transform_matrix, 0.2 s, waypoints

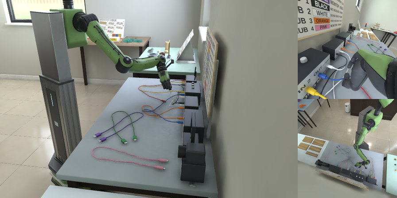R 364 -606 81, 16 -36 -92, -84 -54 7, 9, tips 17 30 106, 18 64 108, 7 44 74, -10 40 66. Base. Camera -829 -1454 663, 69 60 -41, 66 -75 0
matrix: 0.517 -0.841 0.160 0.364 -0.761 -0.537 -0.364 -0.606 0.392 0.066 -0.918 0.081; gripper: 0.009; thumb: 0.017 0.030 0.106; index: 0.018 0.064 0.108; middle: 0.007 0.044 0.074; ring: -0.010 0.040 0.066
base: 0.000 0.000 0.000

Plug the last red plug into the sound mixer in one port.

matrix: 0.333 -0.933 0.136 0.319 -0.824 -0.358 -0.439 -0.562 0.458 0.034 -0.888 0.040; gripper: 0.011; index: 0.017 0.065 0.108
